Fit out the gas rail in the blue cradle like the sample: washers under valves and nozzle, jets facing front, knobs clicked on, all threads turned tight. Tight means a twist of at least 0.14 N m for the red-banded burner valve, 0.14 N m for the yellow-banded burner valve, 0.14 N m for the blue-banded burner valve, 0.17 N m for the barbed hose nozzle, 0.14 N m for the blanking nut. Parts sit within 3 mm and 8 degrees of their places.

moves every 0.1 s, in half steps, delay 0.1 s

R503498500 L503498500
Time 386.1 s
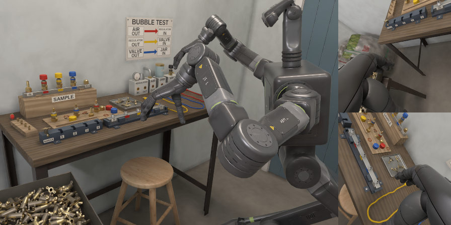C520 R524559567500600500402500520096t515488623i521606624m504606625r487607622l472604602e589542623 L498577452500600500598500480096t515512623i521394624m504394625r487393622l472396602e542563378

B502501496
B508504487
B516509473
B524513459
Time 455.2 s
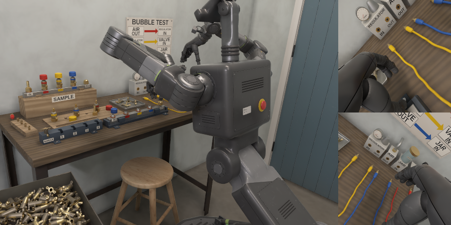C520 R530559610500600500432500573096t515488623i521606624m504606625r487607622l472604602e615542617 L491604584499600500548501412051t517481624i524415625m506415625r490460566l478461559e453527506

L489502461t499512500
L471498474t497509500
L463500490t493506499
L464498509t492501500
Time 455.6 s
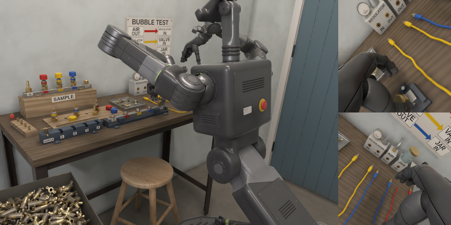C520 R530559610500600500432500573096t515488623i521606624m504606625r487607622l472604602e614542617 L489604578500600500548500412067t522497624i524415625m506415625r490460566l478461559e449528501

L476498525t492496500
L495498534t495493500
L513498535t499492500e517502530
L530498520t502492501e523494530
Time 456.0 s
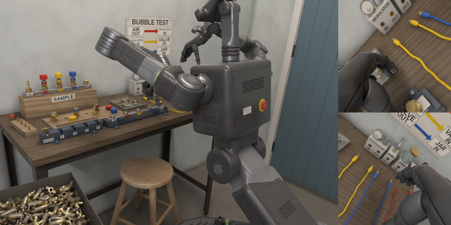C520 R529559610500600500431500573096t515488623i521606624m504606625r487607622l472604602e614542617 L485604583500600500548500412067t509497623i524415625m506415625r490460566l478461559e450529504

L540498503t506494501
L537498483t508498501
L528500467t509504501
L509502458t507510501
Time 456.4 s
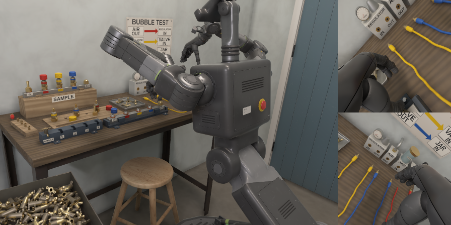C520 R530559610500600500432500573096t515488623i521606624m504606625r487607622l472604602e615542617 L491604584499600500548501412050t514480624i524415625m506415625r490460566l478461559e453527506

L492504459t502514500
L471502471t496515500
L463500487t493511499
L464500509t491505499
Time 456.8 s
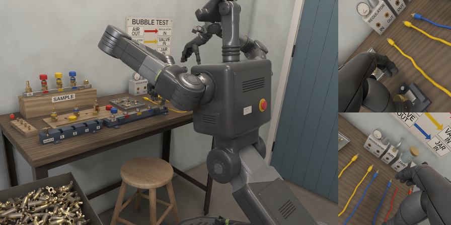C520 R530559610500600500432500573096t515488623i521606624m504606625r487607622l472604602e614542617 L489604578500600500548500412066t522496624i524415625m506415625r490460566l478461559e449528501

L475500526t492498500e500502503
L493498535t494495500
L512496533t499493500
L530498520t503493501
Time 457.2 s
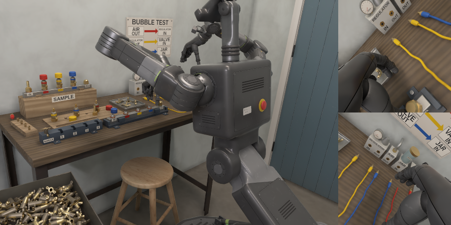C520 R529559610500600500431500573096t515488623i521606624m504606625r487607622l472604602e614542617 L485604583499600500548500412067t509497623i524415625m506415625r490460566l478461559e451529504

L540500500t506496501
L538500481t508499501
L529500466t508505501
L509502458t506511501e494492485
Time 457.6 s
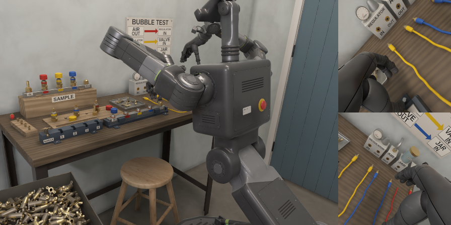C520 R530559610500600500432500573096t515488623i521606624m504606625r487607622l472604602e615542617 L491604584500600500548501412051t514481624i524415625m506415625r490460566l478461559e452528506

L489504458t501514500
L471502471t496513499
L463500487t493509499
L464500509t492503499
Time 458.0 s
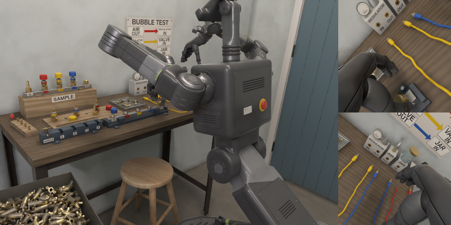C520 R530559610500600500432500573096t515488623i521606624m504606625r487607622l472604602e614542617 L489605578500600500548500412067t521497624i524415625m506415625r490460566l478461559e449528501

L476500525t492498500
L493498535t495495500
L512498533t499493500
L530498520t503493501e521494529
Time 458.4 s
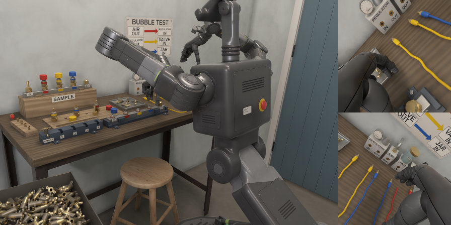C520 R529559610500600500431500573096t515488623i521606624m504606625r487607622l472604602e615542617 L485605583500600500548500412068t509498623i524415625m506415625r490460566l478461559e450529504

L538498501t506496501i500503500m500503500
L539498479t508499501i500501500m500501500
L531500462t508498501i500504500m500504500
L514502452t505495500i499508500m500508500r500500497l501499498
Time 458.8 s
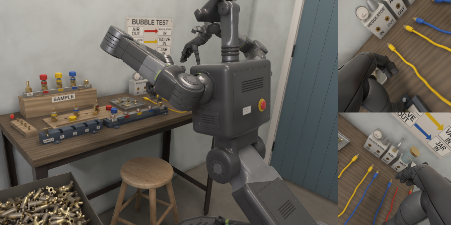C520 R530560610500600500432500573096t515488623i521606624m504606625r487607622l472604602e615542617 L491604584499600500547501412048t513479624i524416625m506416625r490460566l478461559e453527506

L499504448t500506501i500503500m500502500r500500501l501500500
L497502450t495507501m500501500r500500501l500500501
L505504454t492513501i500501500m500502500
L505502469t490511501m500503500
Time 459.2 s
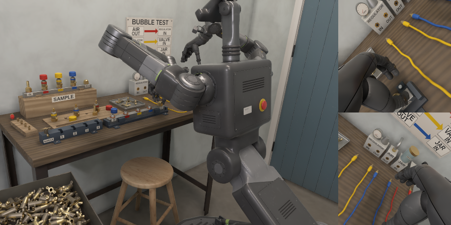C520 R530559610500600500432500573096t515488623i521606624m504606625r487607622l472604602e614542617 L493605576500600500548500412044t521480624i524420625m506420625r490460566l479461559e450527502

Lt496504500
Lt499499500
hold
hold
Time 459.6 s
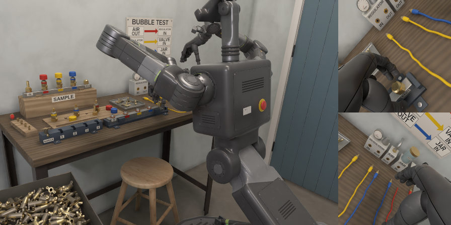C520 R529559610500600500431500573096t515488623i521606624m504606625r487607622l472604602e615542617 L493605573500600500548500412047t515485624i524423625m506423625r490460566l478461560e450527502

hold
L502498496500484500500t500495500i500505500m500505500e512490513
L502498496500468500500
L503498498500474500500t500495500i500505500m500505500
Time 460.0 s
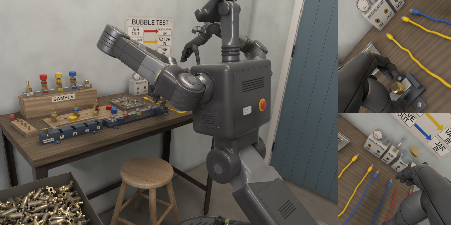C520 R529559610500600500432500573096t515488623i521606624m504606625r487607622l472604602e615542617 L493605573500600500554500416041t515482624i523425625m506425625r490460566l478461560e452525504

L500498497t500496500i500505500m500505500
Lt500496500i500505500m500505500
Lt500496500i500505500m500505500
Lt500496500i500505500m500505500
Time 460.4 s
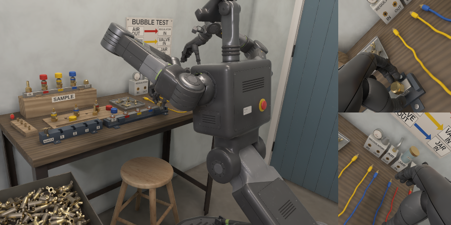C520 R530559610500600500432500573096t515488623i521606624m504606625r487607622l472604602e614542617 L493605573500600500560500420030t515477624i523431625m506432625r490460566l478461560e453526505

Lt500495500i500505500m500505500
Lt500495500i500505500m500505500
Lt500495500i500505500m500499500
Lt500495500i500506500m500499500
